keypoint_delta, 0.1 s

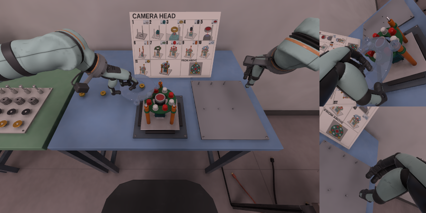R 286 305 317, 0 100 0, 35 0 94, 23, tips 13 22 105, 20 57 105, 5 57 105. L -119 350 308, 0 100 0, -91 0 -42, 16, tips 14 -19 91, 14 -58 92, 5 -37 53. Base. Head 0 48. Camera 508, 0 82 58, 100 0 0

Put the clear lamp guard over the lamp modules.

Rt500500500i500501500m500501500 L513496505515501510490501491t501490496i502512495m500500500 B500500500 E500500
